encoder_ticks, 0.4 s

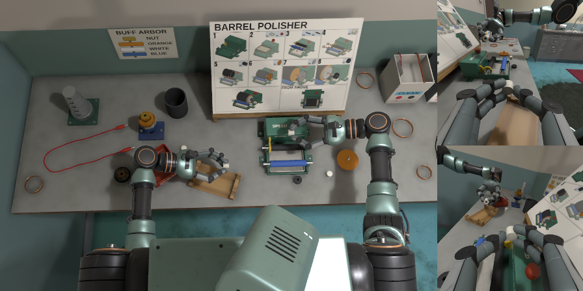R joints 16 23 70 94 -92 -19, 509 -193 139, 8 95 -30, 97 0 26, 8, tips 0 -13 145, 12 13 146, -12 11 146. L joints 1 3 88 74 -90 -1, 420 30 100, 0 -95 -31, -100 0 0, 7, tips 0 11 145, 12 -14 147, -12 -12 146. Torso joints 821. Base. Camera 35 41 1256, 37 0 -93, -2 -100 -1
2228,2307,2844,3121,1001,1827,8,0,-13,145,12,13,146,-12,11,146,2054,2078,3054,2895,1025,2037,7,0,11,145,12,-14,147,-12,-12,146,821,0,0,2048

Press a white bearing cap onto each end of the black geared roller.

2228,2304,2846,3118,1002,1830,0,0,-5,141,12,6,143,-12,3,143,2055,2081,3052,2899,1025,2036,0,0,-3,139,12,-1,141,-12,-2,142,821,-9,-80,2048
